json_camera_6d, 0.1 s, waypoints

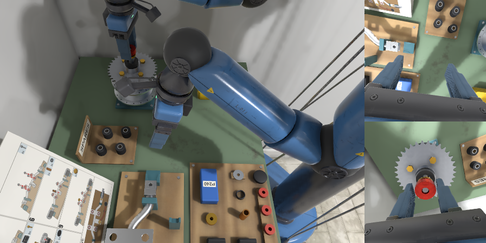R -152 -205 710, -3 56 83, -18 81 -56, 42. L -55 11 569, -28 53 80, 2 -83 56, 80. Base. Camera 676, 4 -56 -83
{"right": {"position": [-0.152, -0.205, 0.710], "rotation": [0.984, 0.165, -0.071, -0.176, 0.812, -0.557], "gripper": 0.042}, "left": {"position": [-0.055, 0.011, 0.569], "rotation": [-0.959, -0.178, -0.221, 0.024, -0.826, 0.563], "gripper": 0.080}, "base": [0.000, 0.000, 0.000]}

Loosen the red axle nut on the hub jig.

{"right": {"position": [-0.152, -0.206, 0.710], "rotation": [0.609, 0.667, -0.429, -0.792, 0.488, -0.365], "gripper": 0.042}, "left": {"position": [-0.055, 0.012, 0.568], "rotation": [-0.959, -0.178, -0.221, 0.024, -0.826, 0.563], "gripper": 0.080}, "base": [0.000, 0.000, -0.001]}
